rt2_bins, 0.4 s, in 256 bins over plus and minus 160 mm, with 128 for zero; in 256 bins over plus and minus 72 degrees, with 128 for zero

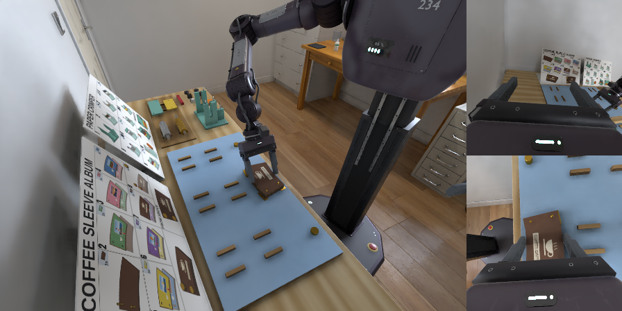R 401 -148 44, 14 51 -85, 96 -26 0, 77. L 402 294 271, 86 -51 -7, -49 -86 14, 110. Base. Camera 803 205 571, -47 -60 -64, -77 64 -3

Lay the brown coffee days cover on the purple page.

0 128 128 128 128 128 128 37 128 128 128 128 128 128 0 128 128 128
